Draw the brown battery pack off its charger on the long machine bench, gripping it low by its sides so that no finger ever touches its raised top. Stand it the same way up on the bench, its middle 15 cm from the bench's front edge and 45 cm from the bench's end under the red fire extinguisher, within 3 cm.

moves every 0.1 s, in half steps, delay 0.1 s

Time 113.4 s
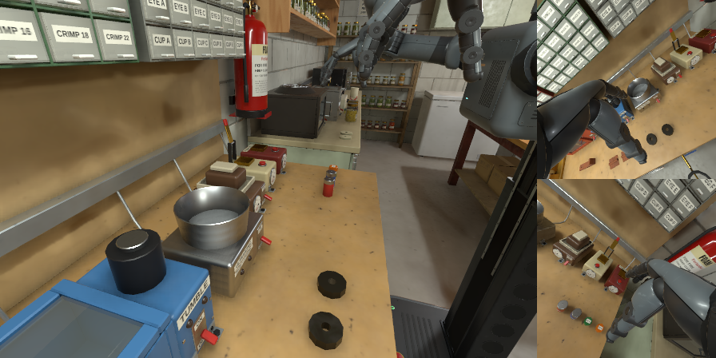C525 R556519465499600500404499529096t517487622i529606624m506607625r482607621e617492537 L545503337499600500596501470096t517513622i529394623m506393625r482393621e629517307

hold
Le492508503
Le481524509
Le471532514
Le465532517
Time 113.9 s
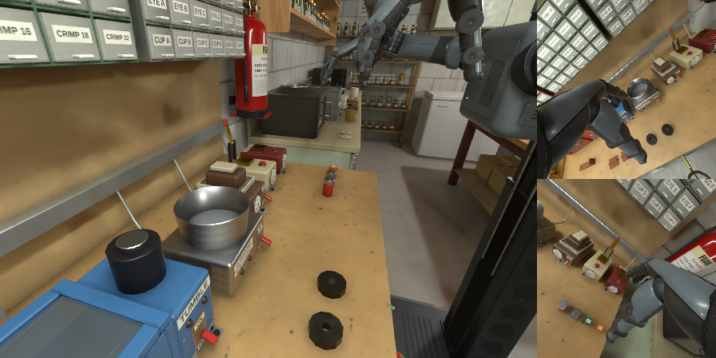C525 R556519465499600500404499529096t517487622i529606624m506607625r482607621e617492537 L545503337499600500596501471096t517513622i529394623m506393625r482393621e625521308

Le464532519
L495506510500496500500t500496501i500504501m500505500r500505500
L484514527502488502500
L471524544504478502500i500504501m500505500r500505500
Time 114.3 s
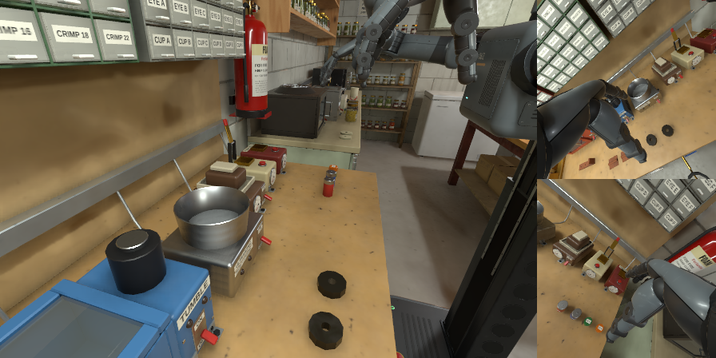C525 R556519465499600500404499529096t517487622i529606624m506607625r482607621e617492537 L542505341498600501597502477095t517509623i529398625m506398625r482398621e620525311

L462534555506472502500t500498501m500502500r500502500
R500500502 L455540565506470504500
L451542571506466504500
L449542572506464506500
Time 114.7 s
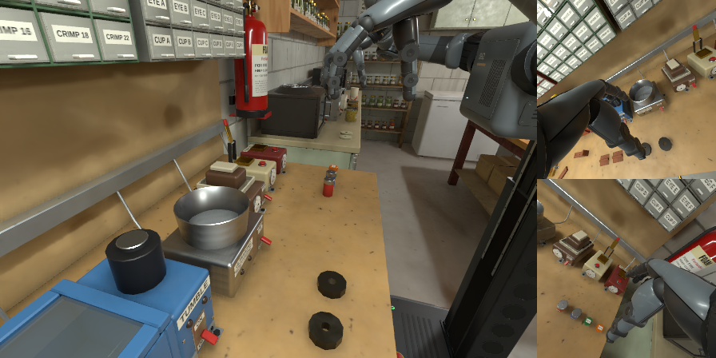C525 R556519465499600500404499529096t517487622i529606624m506607625r482607621e617492537 L533513353496600504600504497092t517508623i529399625m506399625r483399621e618522310

L451542573508464507500
L450542575508464507500
L450544577508466507500e458428505
L451542573508466507500e445428516
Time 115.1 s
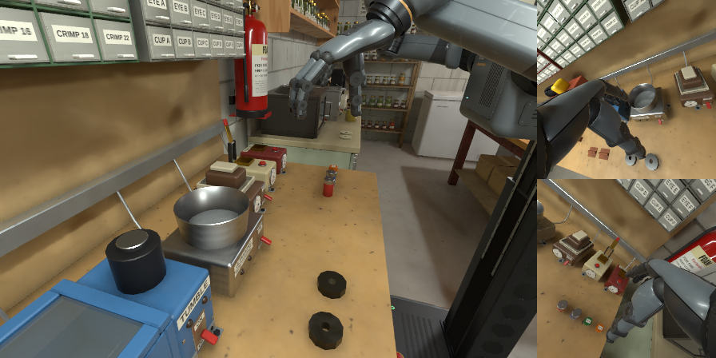C525 R556519465499600500404499529096t517487622i529606624m506607625r482607621e617491537 L522522369491599507597507523092t517507624i529399625m506399625r483399621e610509311

L453540565508466507500e432474531
L453538563508468505500e420520546
L451540569508468505500e416538558
L449542570508466507500
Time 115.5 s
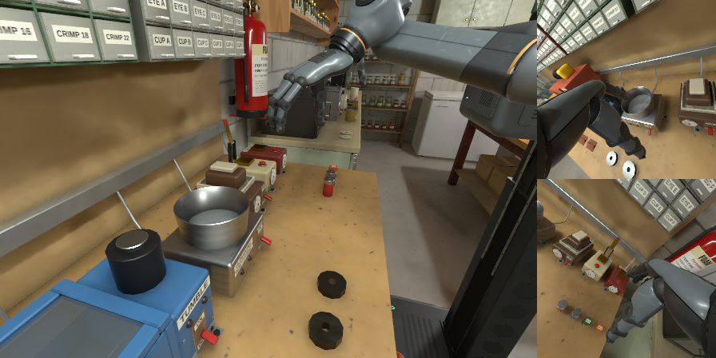C525 R556519465499600500404499529096t517487622i529606624m506607625r482607621e617492537 L511531383486599509588508547092t517507624i529399625m506399625r483399621e593510320

L450544575506464506500
L452544575506464504500
L452544575506466504500
L451544573508466507500
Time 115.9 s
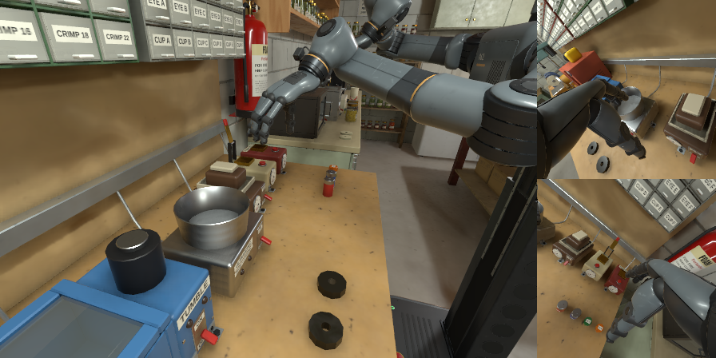C525 R556519465499600500404499529096t517487622i529606624m506607625r482607621e617492537 L500540399480598509571508569092t517507624i529399625m506399625r483399621e577520340

L447546568508466507500
L443548562506466504500
L440550558506466504500
L438550554508466507500e476500603
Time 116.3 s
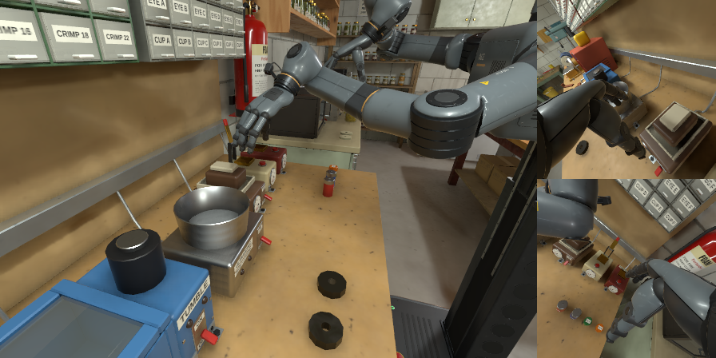C525 R556519465499600500404499529096t517487622i529606624m506607625r482607621e617492537 L485552415474596507548507587092t517507624i529399625m506399625r483399621e568525362

L443546542508468507500
L450540528506474504500
L461532517504480502500
L471522508504486502500
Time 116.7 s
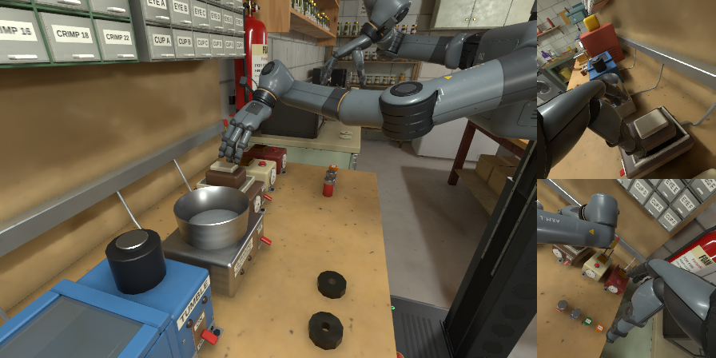C525 R556519465499600500404499529096t517487622i529606624m506607625r482607621e617492537 L475558421470595505532505594092t517507624i529399625m506399625r483399621e565523382

L484514503
L494506500502498502500
hold
hold
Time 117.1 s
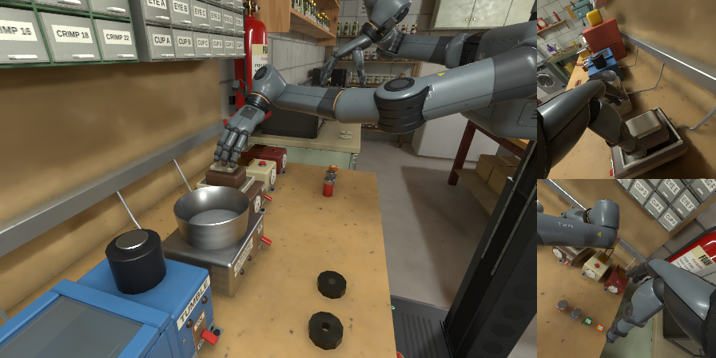C525 R556519465499600500404499529096t517487622i529606624m506607625r482607621e617492537 L473560421469595505529505596092t517507624i529399625m506399625r483399621e565522385

hold
hold
L490512505
L483526509500502500500
L483538511
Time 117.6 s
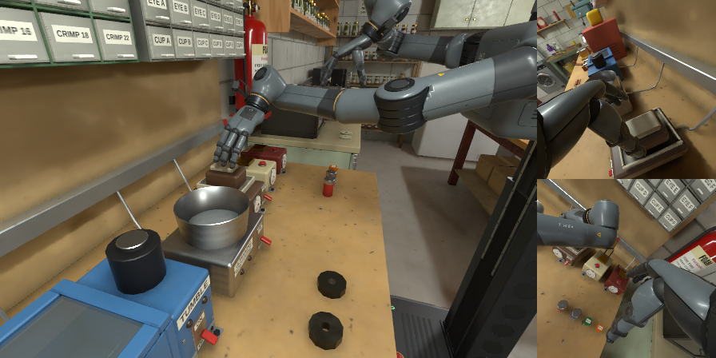C525 R556519465499600500404499529096t517487622i529606624m506607625r482607621e617492537 L472562422469595505529504596092t517507624i529399625m506399625r483399621e566522388

L483546509500502500500
L489546507
L498540502
L502532500
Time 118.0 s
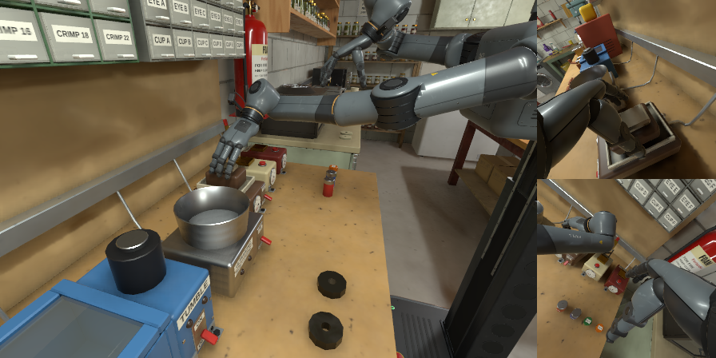C525 R556519465499600500404499529096t517487622i529606624m506607625r482607621e617492537 L469572424469595506531504595092t517507624i529399625m506399625r483399621e567524395

L500524498
L500512500
hold
hold
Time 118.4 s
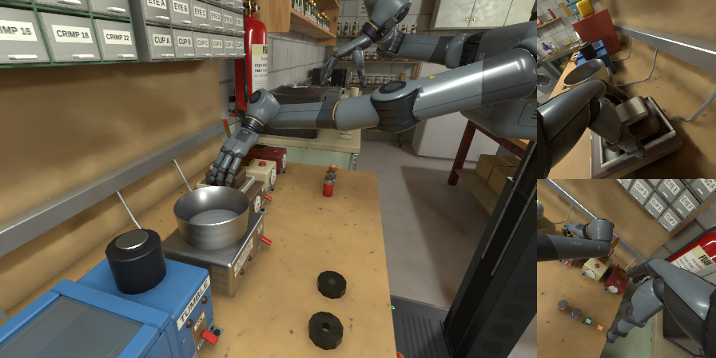C525 R556519465499600500404499529096t517487622i529606624m506607625r482607621e617492537 L469576423469595506531504595092t517507624i529399625m506399625r483399621e568525396

Lt500497500i500502500m500503500r500503500
Lt500492500i499508500m500508500r501508500
Lt500488500i499511500m500512500r501512500
Lt500489500i499510500m500512500r501512500
Lt500490500i499510500m500510500r500505500
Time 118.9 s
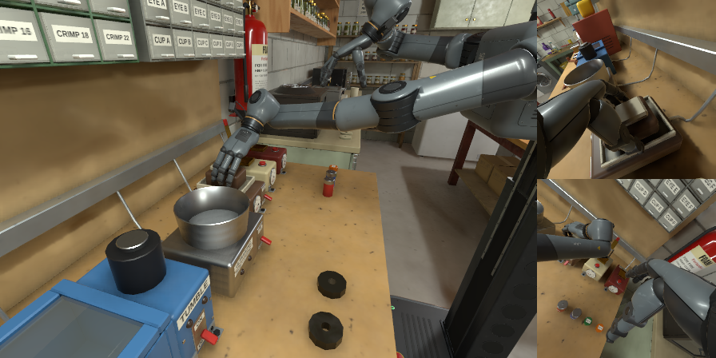C525 R556519465499600500404499529096t517487622i529606624m506607625r482607621e617492537 L469576423469595506531504595069t517496624i527410625m506410625r484411621e568525396

Lt500495500i500502500m500501500r500503500
Lt500483500i500507501m500502500r500502500
Lt501471497i499513500m500505499r500504500
L502498500t501469496i499515499m500507499r500505500
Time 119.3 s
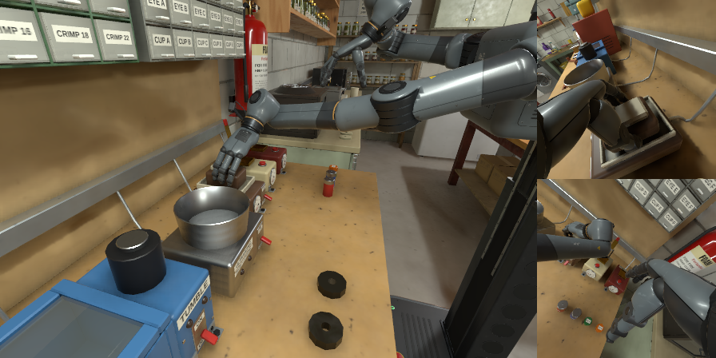C525 R556519465499600500404499529096t517487622i529606624m506607625r482607621e617492537 L469576424469595506531504595065t517493624i527412625m506411625r484412621e568525396

L502488498t502469495i499518498m500510498
L502476498m500511499
L504460498t502469495
L508452499
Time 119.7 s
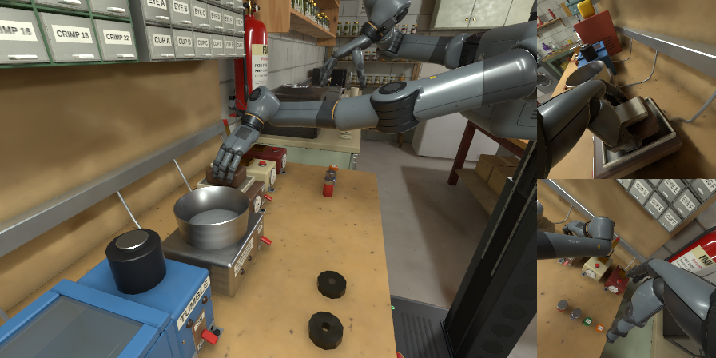C525 R556519465499600500404499529096t517487622i529606624m506607625r482607621e617492537 L469572423469595506531504595064t517493624i527413625m506412624r484412621e567524393

L508450499e490484475
L506456498
L504472498t503471496i499515499m500509499
Lt503472497r500504500
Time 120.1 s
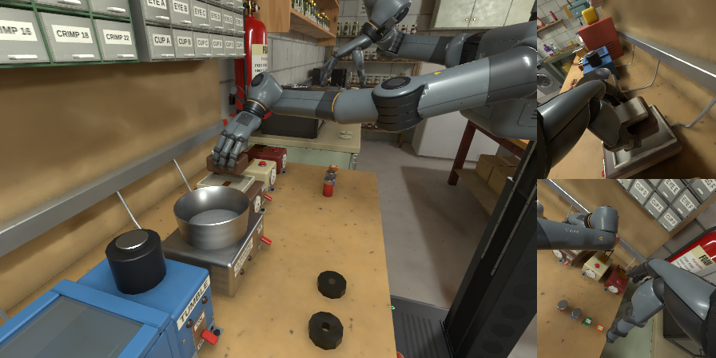C525 R556519465499600500404499529096t517487622i529606624m506607625r482607621e617492537 L470564423469595506531504595064t516493624i527413625m506412625r484412621e566522389

Lt503473497i499514500m500508499
hold
Lt503471496i499516499m500509499
Lt503470496i499517499r500505500
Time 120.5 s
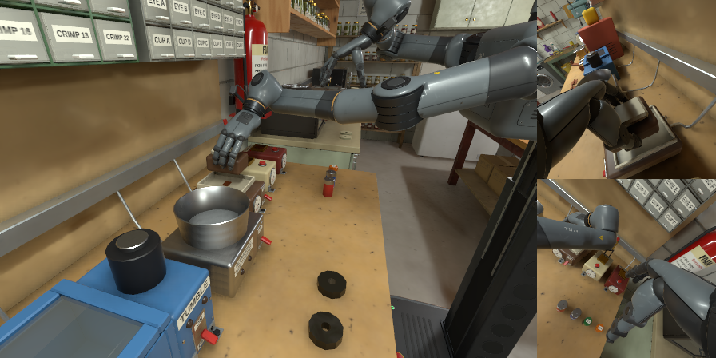C525 R556519465499600500404499529096t517487622i529606624m506607625r482607621e617492537 L470564423469595506531504595064t517493624i527412625m506412625r484412621e566522389

Lt503469496m500510499
L502494500
hold
L502496500m500509499
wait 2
L523496488
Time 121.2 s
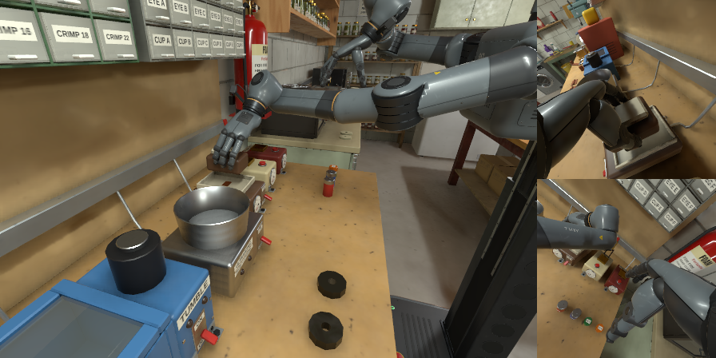C525 R556519465499600500404499529096t517487622i529606624m506607625r482607621e617492537 L471564423469595506531504595064t517493624i527412625m506412625r484412621e566522389

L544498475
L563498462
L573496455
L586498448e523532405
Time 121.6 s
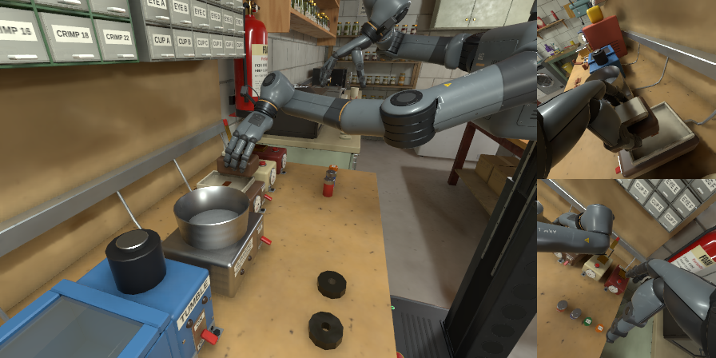C525 R556519465499600500404499529096t517487622i529606624m506607625r482607621e617492537 L483564416469595506531504595064t517493624i527412625m506412625r484413621e568529373

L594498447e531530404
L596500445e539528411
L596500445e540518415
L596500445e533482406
